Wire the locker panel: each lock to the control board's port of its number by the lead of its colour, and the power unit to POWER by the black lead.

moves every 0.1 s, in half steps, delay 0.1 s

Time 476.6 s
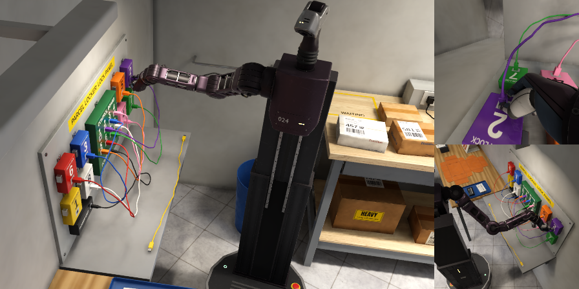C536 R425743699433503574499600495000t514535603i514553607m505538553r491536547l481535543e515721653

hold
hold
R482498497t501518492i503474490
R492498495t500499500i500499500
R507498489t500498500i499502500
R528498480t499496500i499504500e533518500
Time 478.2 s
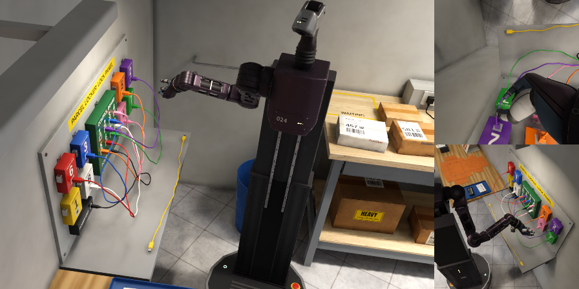C536 R462743686434505575497600491012t513522604i513557605m505536562r491534554l482532549e554730650

R513516445471516506500
R500518439466516507500l500500501e484516486
R496518437465518508500e484490512
R499518437464518506500e488462538
R499518437464518506500e487456543
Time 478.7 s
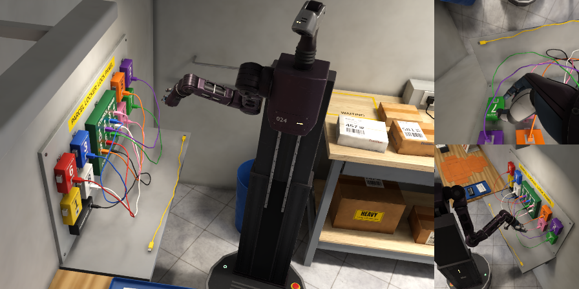C536 R464748671444523580488593465012t513522604i513557605m506536562r491534555l482532550e552730650

R497518438464518506500e482466532
R496518437462518507500e481480519
R496518437462516507500e485490510
R497518438465516508500e486492508
R497516438465518508500e486490508
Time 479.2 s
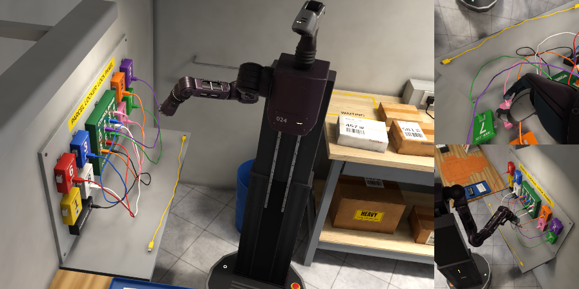C536 R464754656455546576476576440012t513522604i513557605m506536562r491534555l482532550e548725655

R499516434464518506500e484490508
R496514429464518506500e481490507
R497510419464520503500e473490510
R497506412464520503500e464486511
R499504404465520501500e457490506
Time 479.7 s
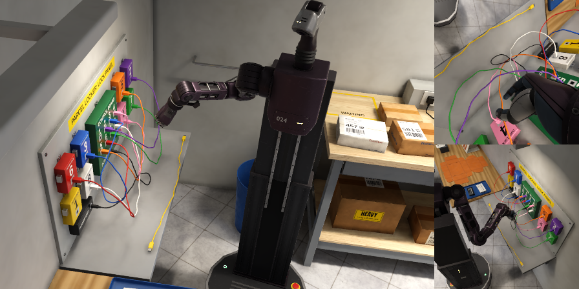C536 R463758637464567566460553425012t513522604i513557605m506536562r491534555l482532550e542723657

R499502400465522501500e456510490
R498500395465522501500e453514485
R498500398465522501500e451510486
R498500398465522501500e450508484
R499500397465522501500e447506483
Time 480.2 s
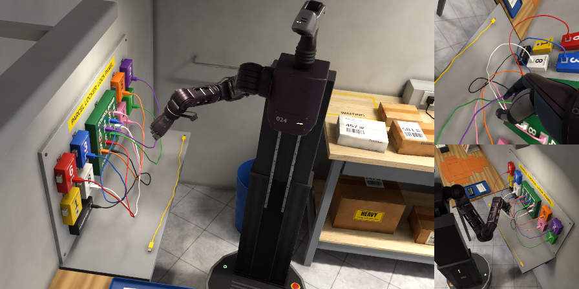C536 R462760611475584548445529422012t513522604i513557605m506536562r491534555l482532550e530725654

R499500397465522501500e444500485
R500500401465522501500e450510477
R500500408466522498500e458516470
R502502416467524497500e463514471
R504504427469526496500e466508476
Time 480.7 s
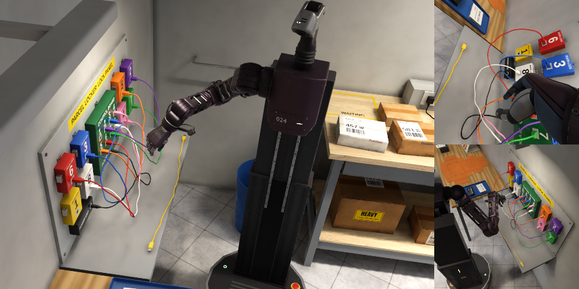C536 R462760586483595525430507429012t513522604i513557605m506536562r491534555l482532550e517728648

R503502437471528495500e470506479
R503502444470528493500e474504481
R505502447471528492500e475502483
R506504449471528492500e480508479
R506504449472528494500e486514473
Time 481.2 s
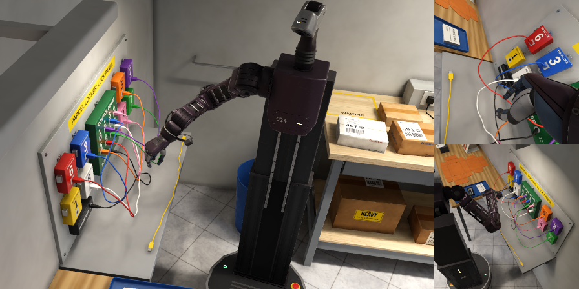C536 R463761570493600503414495449012t513522604i513557605m506536562r491534555l482532550e510729643

R505504447472528494500e491520470
R504502450473528491500e503532463
R504504450473530491500e515544456
R506504449471530492500
R506504449472528494500
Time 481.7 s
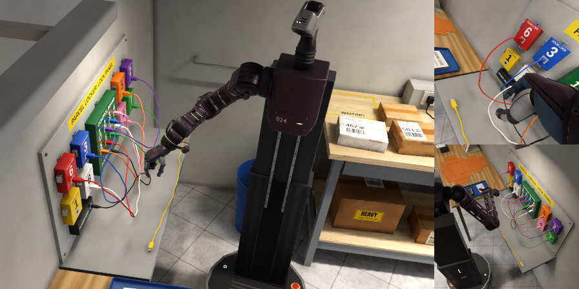C536 R464762557498598480404492475012t513522604i513557605m506536562r491534555l482532550e512738632

R507504451472528494500
R507506451471528492500
R507506451473528491500
R506508454477526493500e541536441
R506510461481520496500e541528449
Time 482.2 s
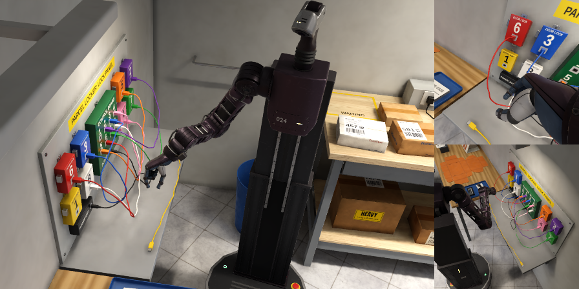C536 R465763543497590457400497501012t513522604i513557605m506536562r491534555l482532550e521749617

R505512474486514497500
R504512483492510498500
R502508492494506499500
hold
R502502499
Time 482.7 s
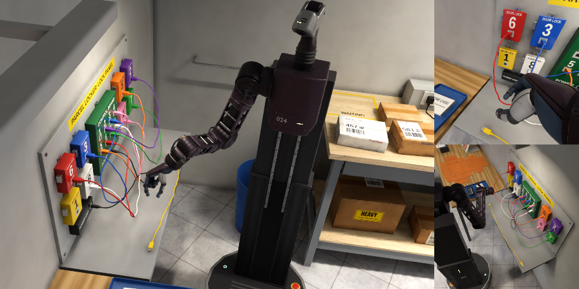C536 R465766538494586449401500512012t513522604i513557605m506536562r491534555l482532550e526752612

hold
R503500501
hold
hold
hold
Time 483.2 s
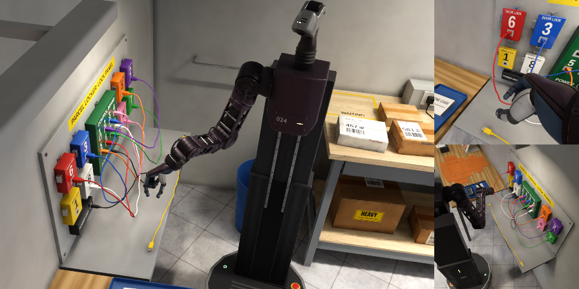C536 R465766538494586449401500512012t513522604i513557605m506536562r491534555l482532550e526752612

hold
R502506499e497506502
R502516499e497516502
R502528499e497528499
R501538497e500538500
R501548497e502544499
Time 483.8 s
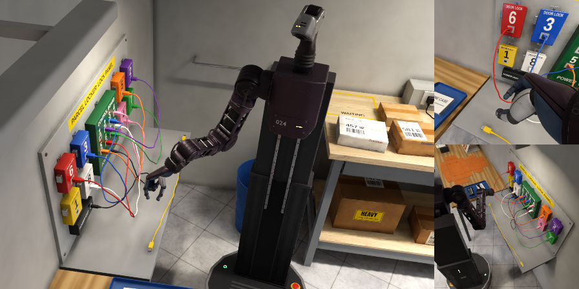C536 R465772538494586449401500512012t513522604i513557605m506536562r491534555l482532550e526757612

R503554498e503546501
R503550498e503544501
R503542501e500542500
R502540499e498542501
R502542499e498542501
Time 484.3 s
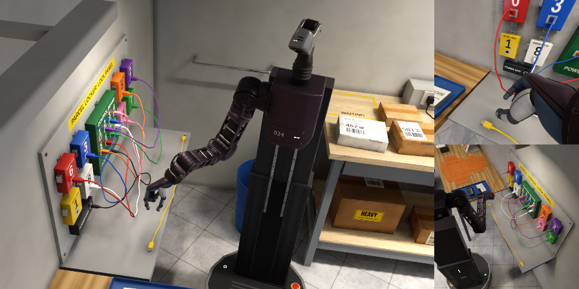C536 R466784538494586449401500512012t513522604i513557605m506536562r491534555l482532550e527768612

R502540499e498542501
R502542499e500542500
R502542499e500542500
R502540499e500542500
R502540499e498542501
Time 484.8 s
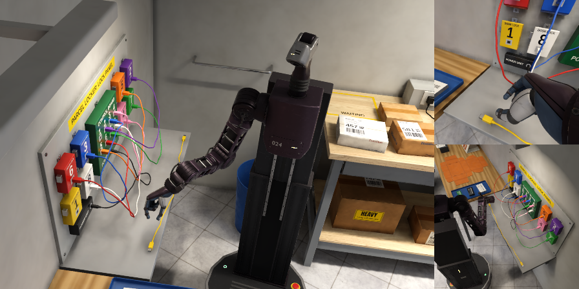C536 R466795538494586449401500512012t513522604i513557605m506536562r491534555l482532550e527779612

R502542499e500542500
R502542499e500542500
R502540499e498542501
R502542499e498542501
R502540499e498542501
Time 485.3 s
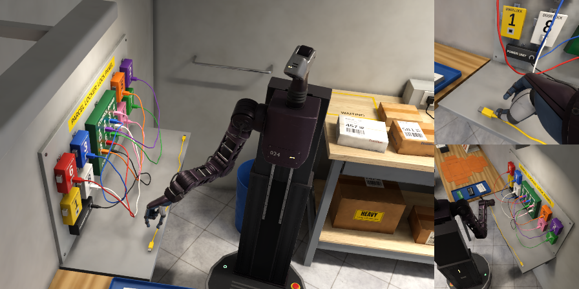C536 R466806538494586449401500512012t513522604i513557605m506536562r491534555l482532550e527790612

R502536499e497542499
R502528499e494542499
R502516499e494526499
Re497508499
hold
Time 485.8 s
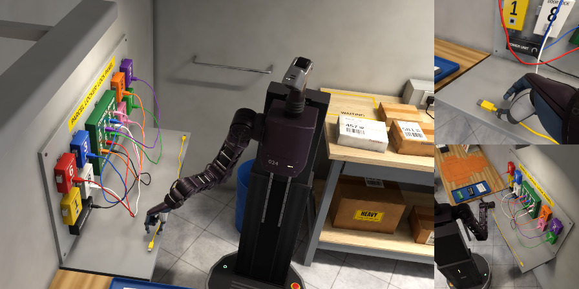C536 R465812538494586449401500512012t513522604i513557605m506536562r491534555l482532550e526798612

hold
hold
R500508493498500501500
R499516484497500502500
R499524475492500503500
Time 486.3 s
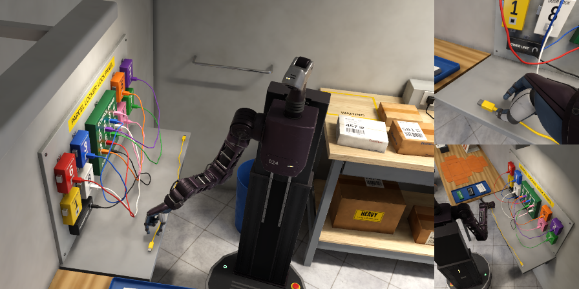C536 R465814536494585448401500512012t513522604i513557605m506536562r491534555l482532550e527798611

R496528472489500502500e500502493
R499530475e493500500
R499528484497500502500e489498502
R501522490e496498500
R501514494
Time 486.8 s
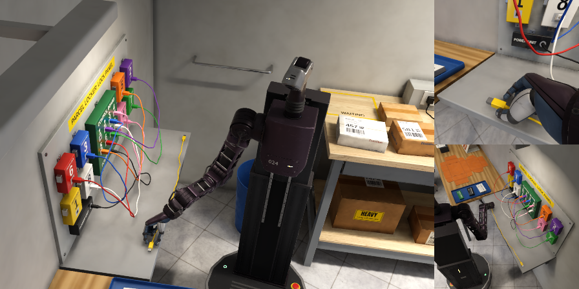C536 R465821531492582444401499512012t513522604i513557605m506536562r491534555l482532550e526798611

R501506497
hold
Rt499500501
Rt499503501i500495500
Rt499504500
Rt499505500i501495500
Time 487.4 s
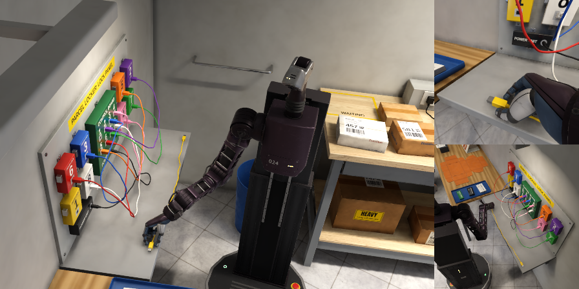C536 R465821531492582443401499512010t514523605i513555605m506536562r491534555l482532550e526798611

Rt499506500i501494500
Rt498505500
Rt498502499i500498499
Rt499507497i501494497m500500499r500500499l500501499
Rt499513496i502489496m500500498r500500497l501500498
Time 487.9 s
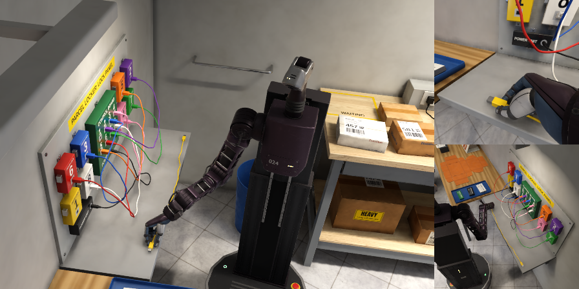C536 R465821531492582443401499512005t515525605i513550606m505536562r491534555l482532550e526798611

Rt499516495i502487495m500500497l501500498
Rt499515495m500500497l501500498
Rm500500497r500500498l501500498
R502494499m500500497r500500498l501500498
R502484499r500500498l500500498
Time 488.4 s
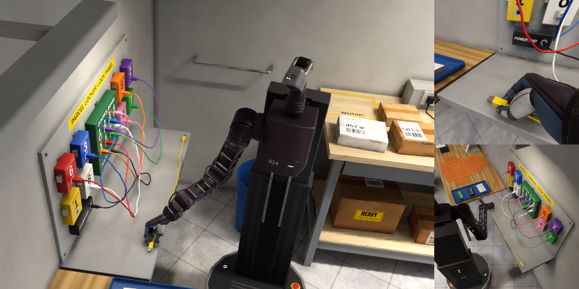C536 R465821531492582443401499512003t515527604i513550605m506536558r492534552l483533547e526798610

R500466500500502500500t500511496i502489496m500500497r500500498l500500498
R499452503499504503500t500507498i501493498r500500498l500500498
R499440506498508508500t500506499i501494499m500501498r500501498l500501499
R495432508498512513500e496502490
R491430512498518520500i501494498m500501500l500501500e502504487
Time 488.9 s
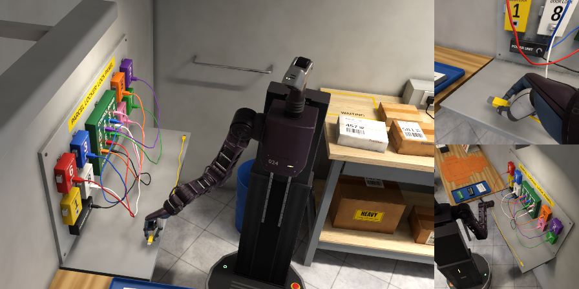C536 R464810532487581443401495516004t513527605i513550606m506537554r492534549l482533544e525799609

R489432516496522524500m500500501r500501500e508506483
R488432519495526526500t501508497i501492497e515506479
R487432520496528528500t501509497i501491497m500500499r500501499e513506475
R487434520496528528500t501511497i501490497l500501499e511506472
R487434520496528528500t501512496i502488496
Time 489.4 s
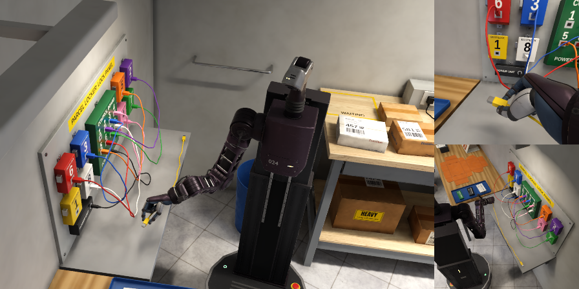C536 R459792537458574447410475537004t514527604i513550605m506537554r492536548l482534544e528800603

R488434519496528528500t501513496i502487495m500500499r500500499e525508456
R487434517496528528500i502486495e528508447
R487434517496528528500e531506440
R488432522495528526500e522502441
R491426527493530523500t502513496e520498433
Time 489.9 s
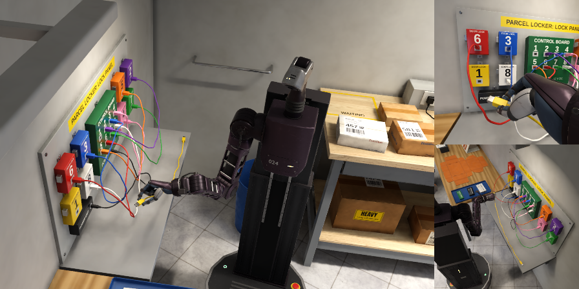C536 R454774543430558459431457558004t514527604i513550605m506538553r492536547l482535543e534801590

R494420532491532520500e517492421
R498412539490534514500e507484409
R503408543488534507500e488476406
R505406546484534505500e475466403
R506404548484536505500e470454396
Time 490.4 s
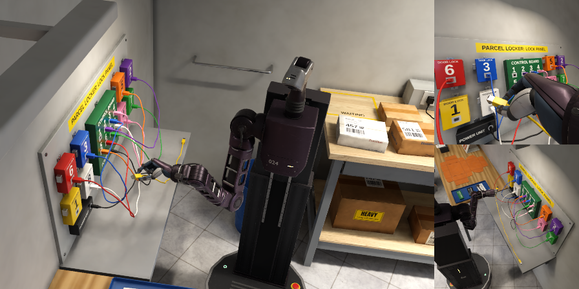C536 R453752553414546477456456578004t514527604i513550605m506537553r492536547l482535543e533796566

R505406549485536502500e468442392
R504414547484536501500e462432401
R496436547485532495500e464432416
R487460548485530491500e471432426
R478492544485526483500e483434435
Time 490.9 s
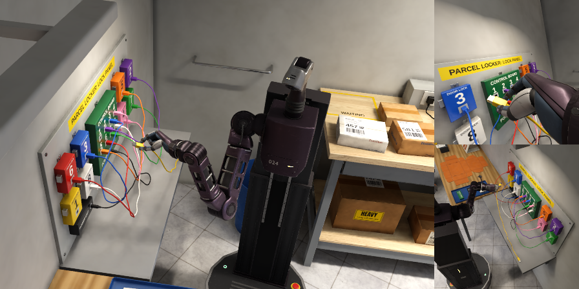C536 R452731566411545498482469593004t514527604i513550605m506537553r492536547l482535543e525779542

R473514543484522477500e483440450
R468528543483520473500e478438457
R465534543482520471500e476432458
R465538543482520471500e473424460
R465538543484520470500e465418467
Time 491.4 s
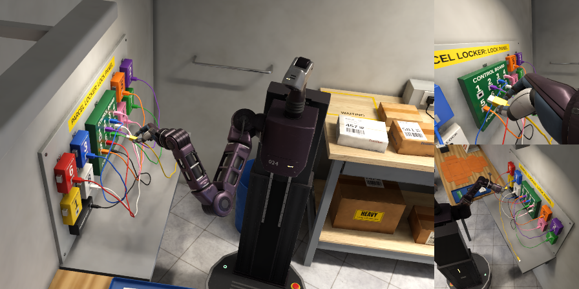C536 R444738578424564506495486599004t514527604i513550605m506537553r492536547l482535543e519762530

R464536541485518472500e457416477
R463532539484518475500e450420488
R460526534487514480500e450430498
R458518526492510486500e450452510
R457508518495506492500
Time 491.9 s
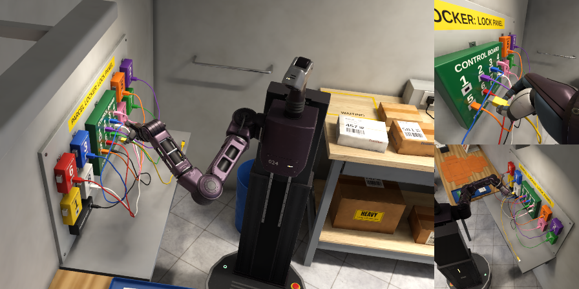C536 R434747587441581506508498600004t514527604i513550605m506537553r492536547l482535543e507743528

R460502511t501511496i502489496
R468500506t500510497i501490497
R476498503t500509497i501491497l500500499
R487496501t500506498i501494498l501500500e489490505
Rm500500501r500500501e496488500
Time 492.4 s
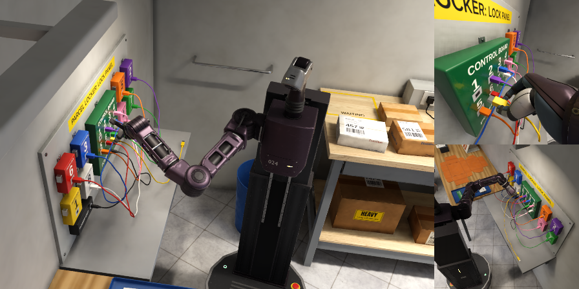C536 R424748589443582506510500599004t514527604i513550605m506537553r492536547l482535543e500741531

R503498501l500500501
Rm500500502
hold
hold
hold
hold
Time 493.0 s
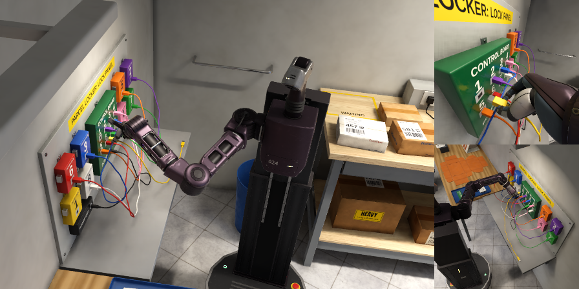C536 R424748589443582506510500599004t514527604i513550605m506537555r492536548l482535544e501740531

R505498504
hold
hold
hold
R496496500501500494500t501507498i501492497r500500501l501499501e491482501
R488494500504502488500t501509498m500500499r499500500l501500500e481474507
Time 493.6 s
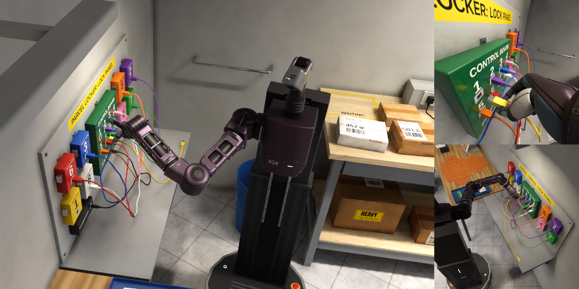C536 R424748590444583507510499599004t514527604i513550605m506537555r492536549l482535544e500739531

R481494500504502483500i502491497r500500499e474466511
R478494502504500483500m500500498l500501499e473468514
R480496503504500491500i501491497e479472511
R485496502e486482508
R490498499500500500500e492486505
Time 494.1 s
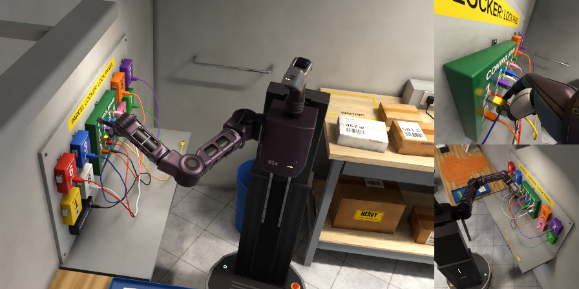C536 R419747590454588510511495599004t514527605i513550605m506537553r492536548l482535543e495732533

R491498501t502510497r499501499e493486504
Rt502512496i502488496e497492502
Rt502514495i502487495
Rt502516494i503485494
Rt503517494i503483493
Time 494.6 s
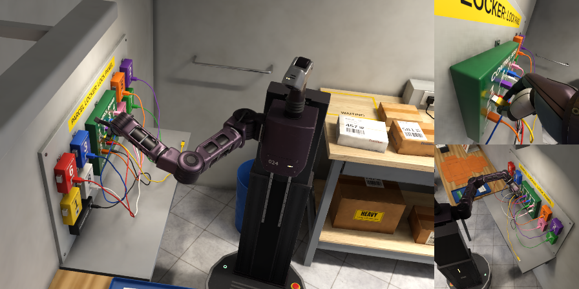C536 R418747590454588510511495599003t514528604i513550605m506537553r491537547l482535543e495730533

Rt503519493i504481492
hold
hold
hold
hold
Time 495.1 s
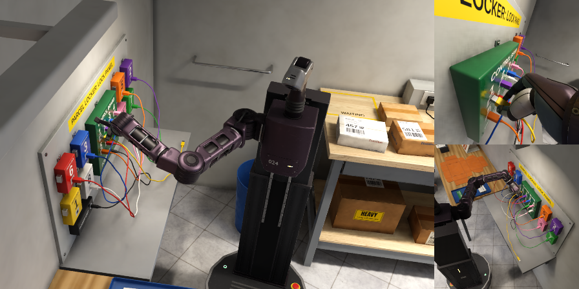C536 R418747590454588510511495599003t514528604i513550605m506537553r491537547l482535543e495730533

hold
hold
hold
hold
hold
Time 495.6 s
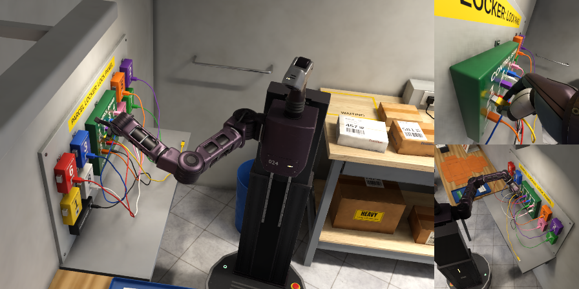C536 R418747590454588510511495599003t514528604i513549605m506537553r491537547l482535543e495730533

hold
hold
hold
hold
hold
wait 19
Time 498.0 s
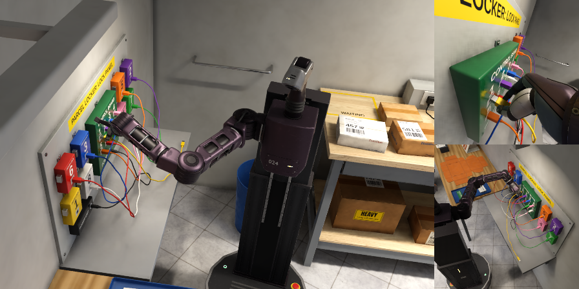C536 R418747590454588510511495599003t514528604i513549605m506537553r491537547l482535543e495730533

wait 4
Rt503518493i503483493
R503498501499498498500t503517494i503484494
R506498501497494492500t502516495i502485495
R508498502497492488500t501515495i502486495
R508496502495492484500t501511496i502488495
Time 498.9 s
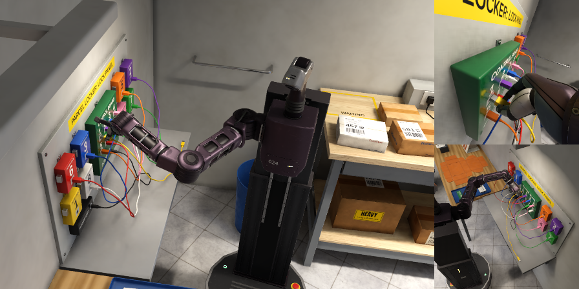C536 R418747590459591507507496600003t515528604i513550605m506537553r491537547l482535543e494728534

R507496500494492483500t500506498i501492497
R506496501496492486500t500505499i501494498r500499500
R504498502498494489500m500500501r500499501
Rl500499501
R503498501499500498500m500500502
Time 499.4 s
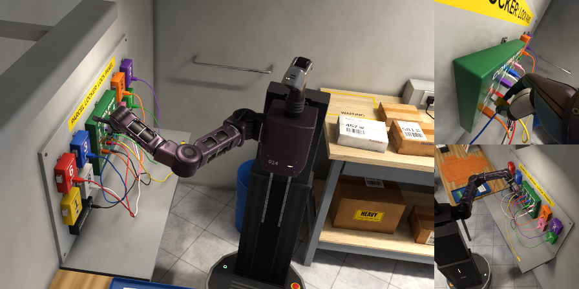C536 R419746590468595502501498600005t515527605i513550605m506537553r491536548l482535543e492724535

Re500484500
hold
hold
hold
hold
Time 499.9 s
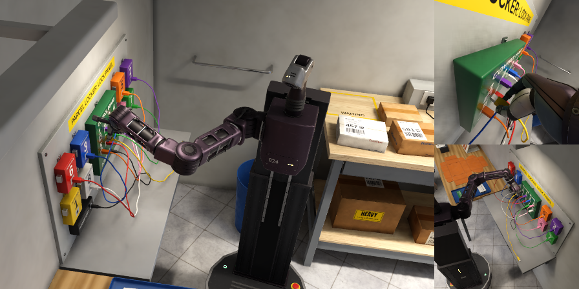C536 R419746590468595502502498600005t515527605i513550605m506537555r491536548l481534544e493722535

hold
R503500501
R503502501t499507498r500500501
R500504500
R496502500
R494500501
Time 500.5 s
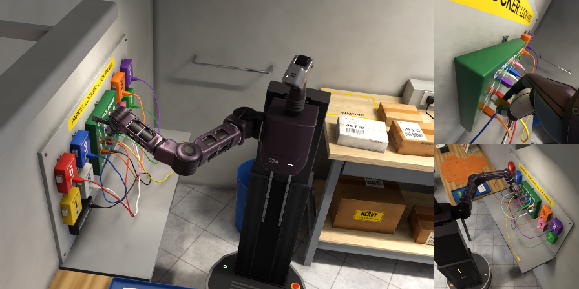C536 R418747590468595502502498600004t515527605i513550605m506537555r491535549l481534544e492722535

R492498503
R494498501
R496498500
R498498501i501493498
Rt501508497i501491497r500500499
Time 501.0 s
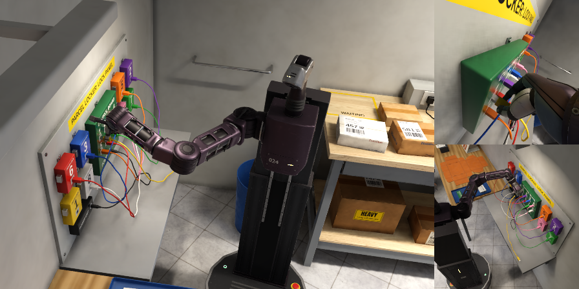C536 R417747590468595502502498600004t513527605i513551605m506537555r491535549l481534544e491722536

Rt502509497i502490497m500500499
Rt502511497i502488496r500501498l500501499
Rt502512497i502487496m500500498
Rt502513496i502487495
Rt503516495i503484494
R500500500499500503500t504525489i505475488m499500500
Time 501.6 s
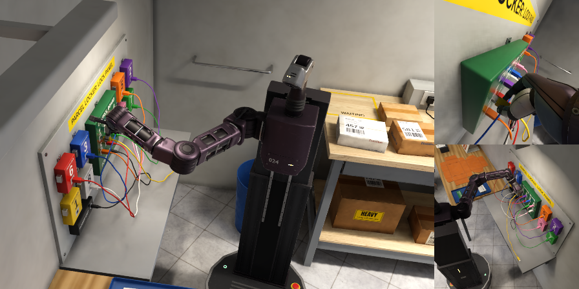C536 R417747590468595502502498600004t513528604i513550605m506537553r491536547l481535543e491722536

R499500498500500507500t505531484i507470483
R496500498500500512500
R494500499501500513500t505531484i507469482
R493500497501498516500
R493500497501498516500
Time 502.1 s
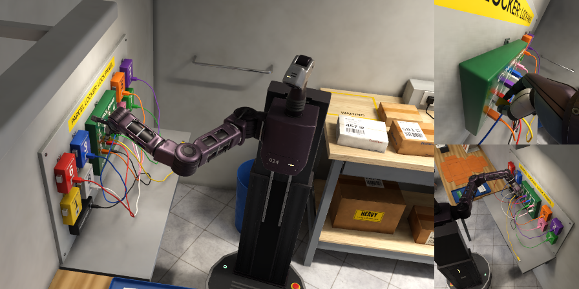C536 R416747590461592503502498600002t513529604i513550605m505537553r491536547l481535543e493725535

R491500496499498517500
R490500495499500517500
R491500494502500518500
R489502493502498518500
R489502493501498516500
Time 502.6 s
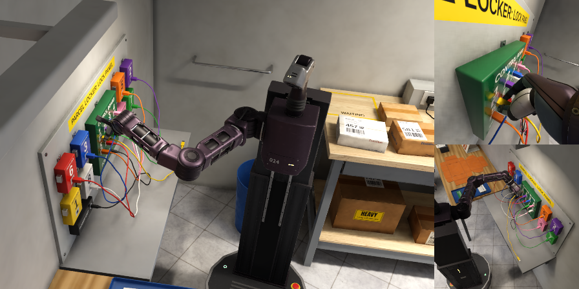C536 R415747590448586503502498600002t512529604i513550605m505537553r491536547l481535543e495728533

R487502494500498512500
hold
hold
R493502493t507524489i505473487
R499502494t503510497i502489497
